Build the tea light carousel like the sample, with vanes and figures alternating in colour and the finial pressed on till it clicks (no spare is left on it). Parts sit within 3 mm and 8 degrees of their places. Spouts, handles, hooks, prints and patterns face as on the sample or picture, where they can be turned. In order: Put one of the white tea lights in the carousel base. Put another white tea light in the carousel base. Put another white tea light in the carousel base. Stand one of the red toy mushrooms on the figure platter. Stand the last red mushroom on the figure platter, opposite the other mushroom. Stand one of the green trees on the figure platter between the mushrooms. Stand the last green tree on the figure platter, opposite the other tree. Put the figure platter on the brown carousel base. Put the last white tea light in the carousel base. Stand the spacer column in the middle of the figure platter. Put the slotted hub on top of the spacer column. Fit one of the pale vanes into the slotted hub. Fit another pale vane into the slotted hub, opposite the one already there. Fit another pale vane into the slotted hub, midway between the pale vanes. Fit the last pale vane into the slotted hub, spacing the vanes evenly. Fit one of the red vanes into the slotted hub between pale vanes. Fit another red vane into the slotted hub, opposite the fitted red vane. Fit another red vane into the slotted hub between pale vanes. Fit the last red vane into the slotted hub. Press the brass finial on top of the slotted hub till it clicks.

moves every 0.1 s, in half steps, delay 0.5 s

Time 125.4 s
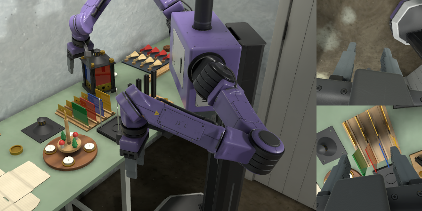C533 R420687612485597519580501560073e482586646 L488680448500600500528500596046e566650435

R534498618500514498500e550474496
R530498599500512498500e530444433
R529496594502512499500e516432399
R537490613504514501500e510442397
R548490636504516501500e510458420
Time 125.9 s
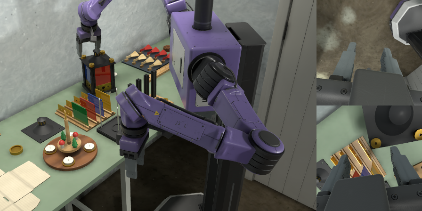C533 R425685643487597521587501550073e493587663 L488680448500600500528500596046e566650435

R561490656501518502500e510474447
R570490661501520502500e507486473
R577490658500520500500e506494491
R583490651502520500500e505500505
R590492647502518499500e503506513
